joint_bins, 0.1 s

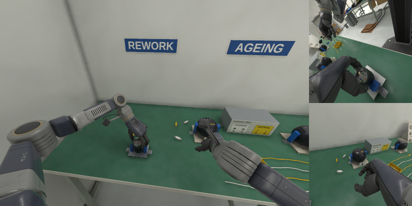R joints 44 63 -76 127 27 -101 110, 473 -125 943, 34 41 -85, 77 -64 0, 15, tips 15 26 124, 15 68 125, 6 43 74, -10 40 66, -21 39 60. L joints 37 84 -91 62 122 -85 -91, 516 163 851, 0 -1 -100, 38 93 0, 51, tips 15 -14 125, 23 -81 126, 6 -80 125, -10 -43 56, -22 -42 51. Torso joints 492. Base. Camera 122 13 1373, 82 13 -56, 16 -99 0

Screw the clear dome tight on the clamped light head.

128 128 128 128 128 128 128 38 128 128 128 128 128 128 128 128 128 128 128 128 128 128 128 118 128 129 117 124 113 105 98 128 128 128 128 128 128 128 128 128 128 128 128 128 128 128 128 128 128 128
